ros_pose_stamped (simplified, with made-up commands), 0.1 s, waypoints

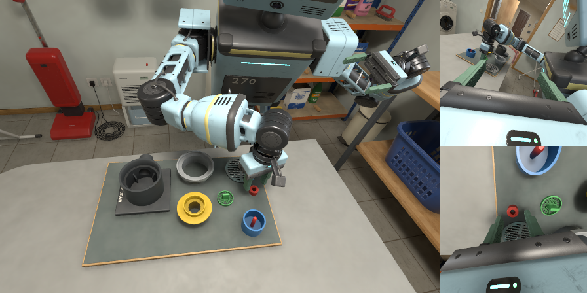R 544 -62 58, 0 0 -100, 36 -93 0, 45. L 310 242 279, 27 -96 -7, -93 -28 26, 110. Base. Camera 893 -223 590, -67 9 -73, 5 100 8
right_pose: {position: {x: 0.5437, y: -0.0618, z: 0.0581}, orientation: {x: 0.983, y: 0.184, z: 0.002, w: 0.002}}
right_gripper: {position: 0.0450}
left_pose: {position: {x: 0.3102, y: 0.2419, z: 0.2792}, orientation: {x: 0.635, y: -0.362, z: 0.486, w: 0.479}}
left_gripper: {position: 0.1100}
base: {forward: 0.0000, left: 0.0000, turn_left: 0.000}

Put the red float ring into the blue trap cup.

right_pose: {position: {x: 0.5462, y: -0.0597, z: 0.0453}, orientation: {x: 0.983, y: 0.184, z: 0.002, w: 0.001}}
left_pose: {position: {x: 0.3106, y: 0.2420, z: 0.2791}, orientation: {x: 0.636, y: -0.362, z: 0.486, w: 0.479}}
base: {forward: -0.0005, left: -0.0001, turn_left: 0.000}
